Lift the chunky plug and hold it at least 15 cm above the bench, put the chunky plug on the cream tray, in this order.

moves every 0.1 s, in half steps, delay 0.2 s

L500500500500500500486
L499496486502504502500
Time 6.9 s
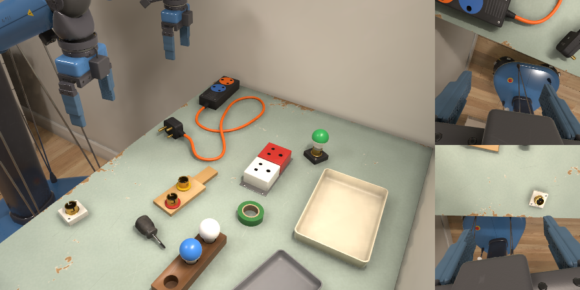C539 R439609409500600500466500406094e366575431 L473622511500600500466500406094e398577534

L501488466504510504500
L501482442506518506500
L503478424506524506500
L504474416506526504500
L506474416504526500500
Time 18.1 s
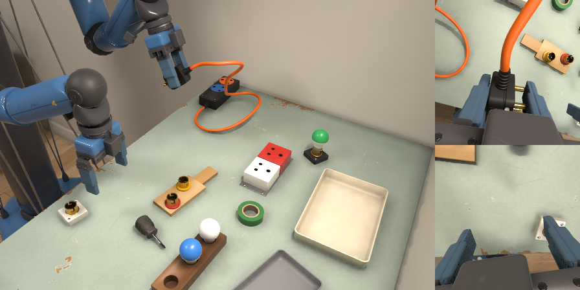C539 R441650401500600500457500410094e370617430 L481617454532592476459491409046e416613513

B534514451
B536515449
B537516448
B537516447
B537515447
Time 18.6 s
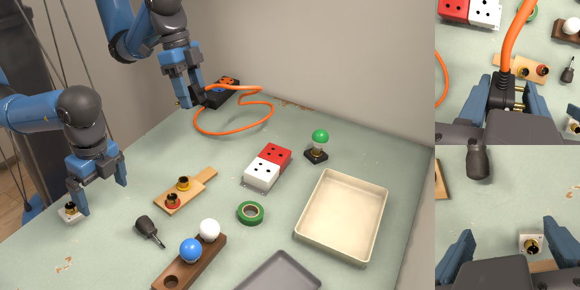C539 R442650385500600500441500419094e377617426 L491617429527592471443491418046e437613500

L498498500500502498500 B537515448
B535515450
B533514453
B530512457
B527511462
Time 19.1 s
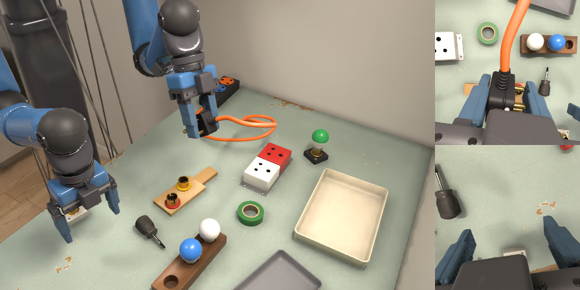C539 R440650367500600500426500432094e385617421 L496618401520592466428491432046e458613481

B523510467
B519509473
B514507479
B510505485
B505502492
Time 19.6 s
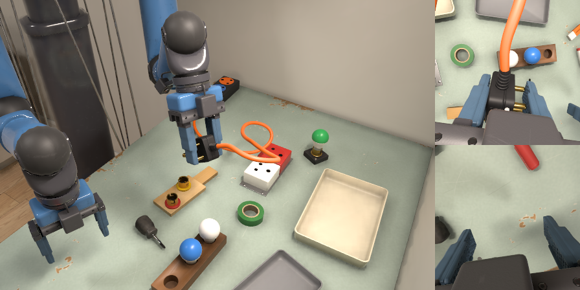C539 R436650356500600500418500442094e389617416 L497618382516592464420491441046e470613465

hold
hold
hold
hold
hold
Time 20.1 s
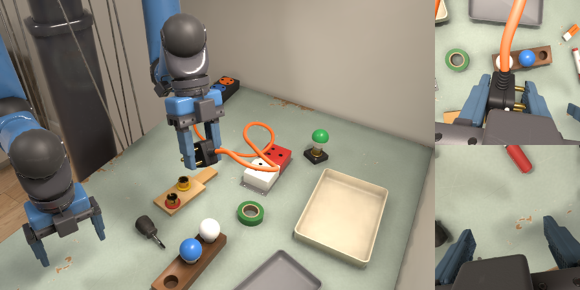C539 R435650355500600500417500444094e389617415 L496617379515592463418491443046e472613462

L516504499498486506500
L530506499499472512500
L534508499497468514500
L536508500497468514500
L536508500497468514500
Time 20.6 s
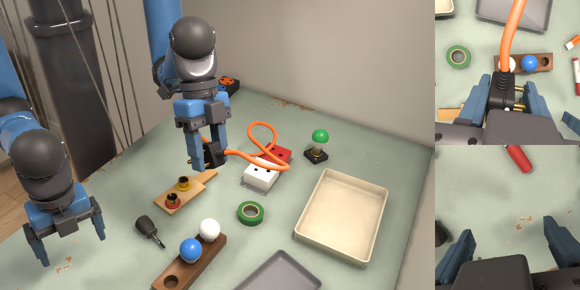C539 R435650355500600500417500444094e389617415 L501619379514592464428485432046e473613461

L536506498499468512500
L536508498499466512500
L536508498499466514500
L536508500499468514500
L536508500499468512500
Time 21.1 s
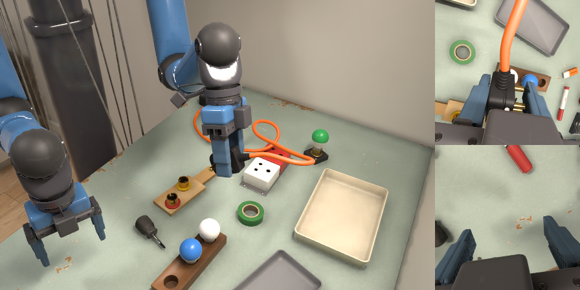C539 R435650355500600500417500444094e389617415 L511622379512594467456475414046e478612460

L534508499499466512500
L536508498499466512500
L536508500499468512500
L536508500499468512500
L534508499499466512500
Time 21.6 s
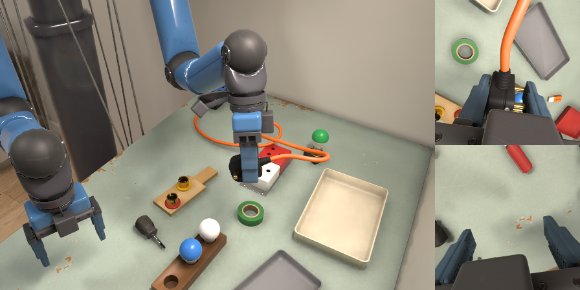C539 R435650355500600500417500444094e389617415 L521624379510595469490470405046e483610458

L534506499501466512500
L536506500501466512500
L536508500501466512500
L536508498501466512500
L536508500500466510500
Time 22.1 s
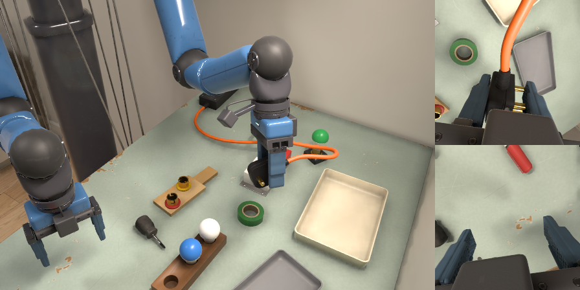C539 R435650355500600500417500444094e389617415 L530627378508596472525471408046e488607456

L536508500500466510500
L536508498501466512500
L534508499501466512500
L536508500500466510500
L536510500500466510500
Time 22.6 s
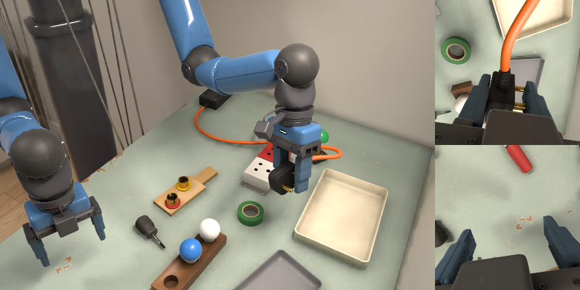C539 R435650355500600500417500444094e389617415 L540630378505597474558476422046e493604453

L536510500500466510500
L534510501502466510500
L534510501502464510500
L536512500502464510500
L536514500502466510500
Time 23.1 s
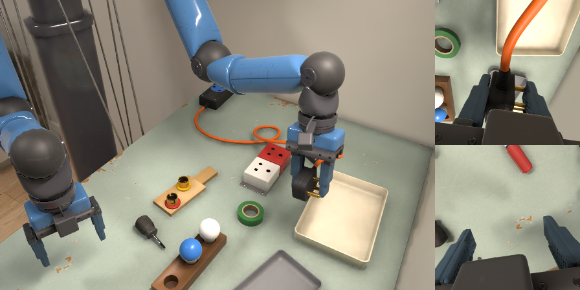C539 R435650355500600500417500444094e389617415 L550633378503597477582484445046e499600451

L536514502502466510500
L536516504502464510500
L536520502502464508500
L536528504502466508500
L534548511500472508500
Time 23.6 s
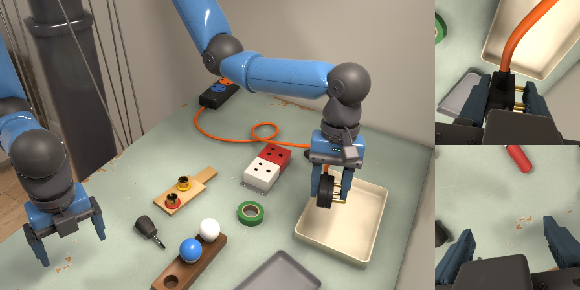C539 R435650355500600500417500444094e389617415 L560638378501598480597495476046e506595448

L527568517500478506500
L517574517502488502500
L509572514
L502564508
L498554504
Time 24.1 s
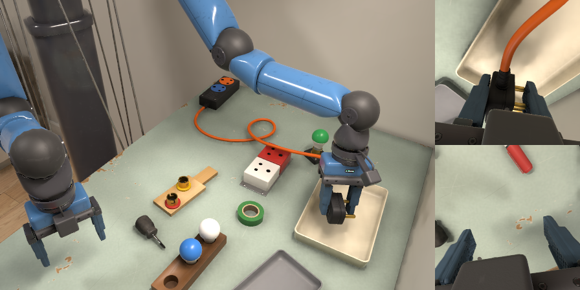C539 R435650355500600500417500444094e389617415 L568655381499598481600500496046e511591448

L498540500
L500528500
L500512500
L500502500498498500500
hold
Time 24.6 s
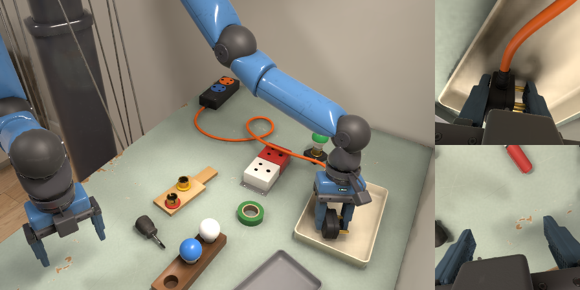C539 R435650355500600500417500444094e389617415 L568667382499598482600500496046e513589447

hold
L498500500500500500520
hold
hold
hold
hold
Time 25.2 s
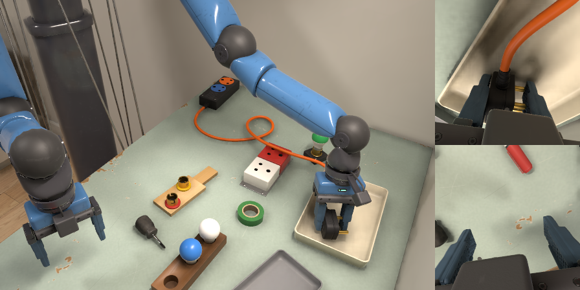C539 R435650355500600500417500444094e389617415 L568667382500598481600500496046e513589447

hold
hold
hold
L502486500
L502462500
L500440502
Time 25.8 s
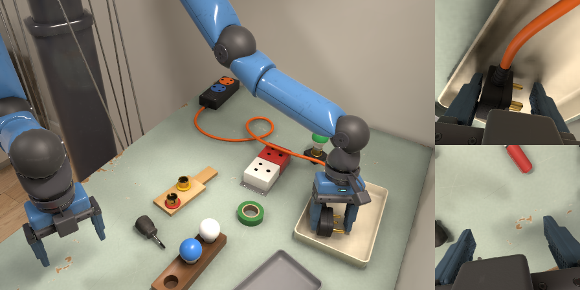C539 R435650355500600500417500444094e389617415 L568667382500598481600500496066e512589447

L494426502
L480418507
L461416514500500502500
L445418518
L441420521
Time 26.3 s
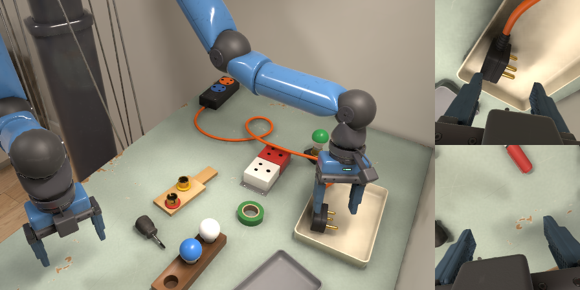C539 R435650355500600500417500444094e389617415 L566650383500598481600499497066e509594450

L447430518
L459448514
L474468509
hold
L498498500
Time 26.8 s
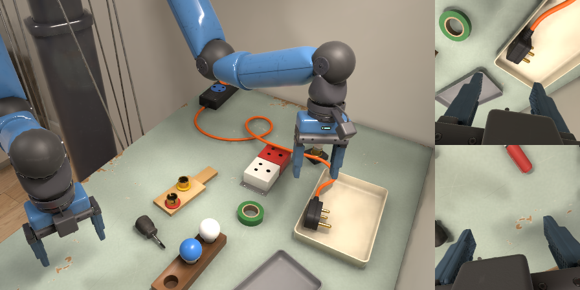C539 R435650355500600500417500444094e389617415 L553630388500598480600500497066e502601454

hold
L500500500500498500500
hold
hold
hold
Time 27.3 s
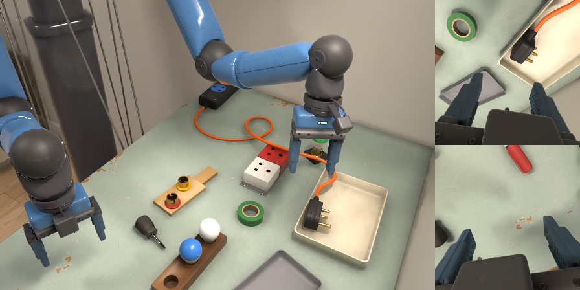C539 R435650355500600500417500444094e389617415 L551629388499598481600500497066e501601454

hold
hold
hold
hold
hold
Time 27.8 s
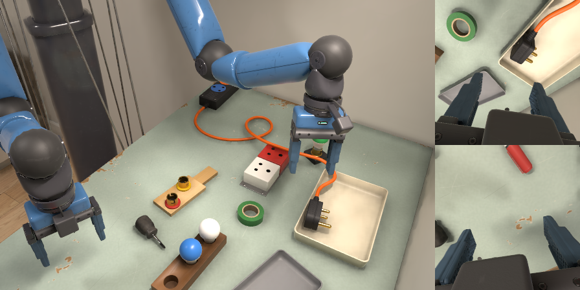C539 R435650355500600500417500444094e389617415 L551629388499598481600500498066e501601454

hold
hold
hold
hold
hold
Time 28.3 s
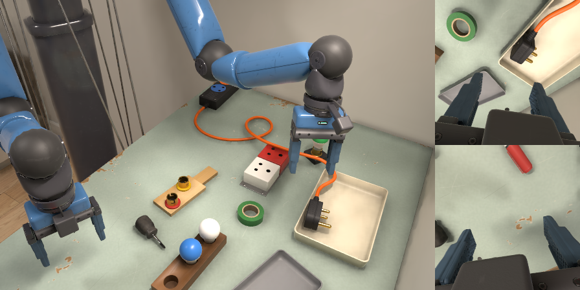C539 R435650355500600500417500444094e389617415 L551629388499598481600500498066e501601454

done
